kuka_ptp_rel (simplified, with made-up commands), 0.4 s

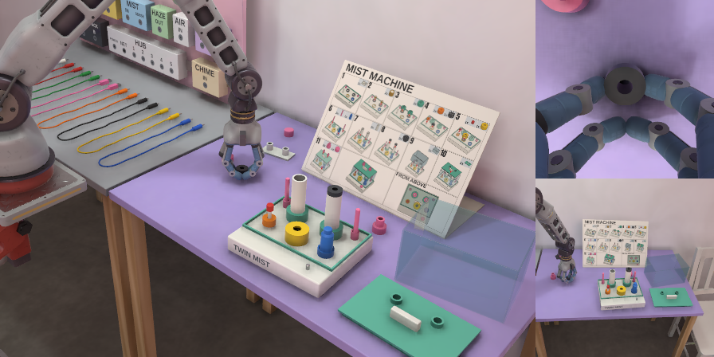R joints 32 41 109 -1 30 13, 742 -284 779, -1 0 -100, 71 -71 -1, 25, tips 18 -20 146, 18 21 146, -18 7 142, -18 -6 142. Torso joints 363. Base. Camera -266 -1258 1634, 64 56 -53, 67 -74 3

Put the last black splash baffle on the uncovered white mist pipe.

PTP_REL {A1 5.52, A2 -3.14, A3 -2.74, A4 0.84, A5 5.75, A6 -6.24}
GRIP(10.3)
SET_thumb({thumb_x -0.1, thumb_y -6.8, thumb_z 2.0})
SET_index({index_x 0.0, index_y 9.3, index_z 2.6})
SET_middle({middle_x 0.0, middle_y 9.1, middle_z 3.3})
SET_ring({ring_x 0.0, ring_y -9.6, ring_z 3.3})
